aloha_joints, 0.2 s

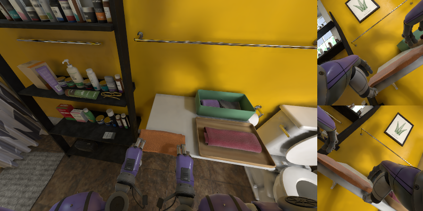R joints 59 33 -108 115 -61 -99 106, 382 -52 22, 75 1 -67, 67 0 75, 44, tips 15 17 124, 24 77 126, 6 76 125, -10 40 66. L joints 20 44 -61 119 -78 -66 102, 381 129 21, 74 1 -67, -67 0 -74, 44, tips 15 -17 125, 24 -77 125, 7 -76 125, -10 -40 66. Torso joints 410. Base. Head 9 45. Camera 174 13 534, 70 11 -70, 16 -99 0
[0.352, 0.766, -1.072, 2.081, -1.354, -1.155, 1.786, 0.46, 0.015, -0.017, 0.125, 0.024, -0.077, 0.125, 0.007, -0.076, 0.125, -0.010, -0.040, 0.066, 1.037, 0.572, -1.886, 1.999, -1.068, -1.724, 1.845, 0.46, 0.015, 0.017, 0.124, 0.024, 0.077, 0.126, 0.006, 0.076, 0.125, -0.010, 0.040, 0.066, 0.410, 0.000, 0.000, 0.000, 0.161, 0.779]

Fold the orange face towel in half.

[0.348, 0.767, -1.073, 2.084, -1.356, -1.158, 1.785, 0.46, 0.015, -0.017, 0.124, 0.023, -0.077, 0.125, 0.007, -0.077, 0.125, -0.010, -0.040, 0.066, 1.033, 0.570, -1.887, 2.001, -1.072, -1.728, 1.842, 0.47, 0.015, 0.017, 0.124, 0.024, 0.077, 0.126, 0.006, 0.076, 0.125, -0.010, 0.040, 0.066, 0.410, 0.000, 0.000, 0.000, 0.163, 0.779]
